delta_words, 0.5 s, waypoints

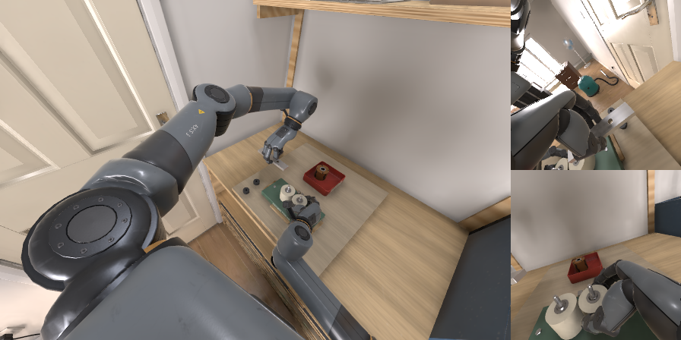R 167 556 349, -18 61 77, 97 -1 24, 47, tips 17 13 123, 26 75 125, 6 78 124, -14 43 56. L 69 464 499, -3 100 -3, 77 4 63, 22, tips 17 -27 123, 25 -66 125, 6 -65 124, -14 -43 56. Base. Camera 639, 0 73 68, 100 0 0

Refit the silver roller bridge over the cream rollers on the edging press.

R up 2 near 4 tipaway 0 open 8t500495500i501506500m500506500r500500500 L away 1 tipaway 0 close 14t503476492i499513496m500512495r500500500 B500500500
